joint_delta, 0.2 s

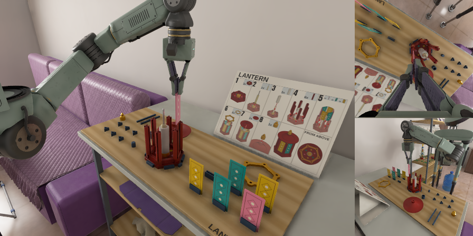R joints -26 113 64 93 63 113 77, 629 -197 279, -1 2 -100, -42 91 2, 2. Torso joints 579. Base. Camera 147 -607 480, 69 59 -43, 65 -76 0

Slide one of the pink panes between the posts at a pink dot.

R499494505507503496498498 B500500500
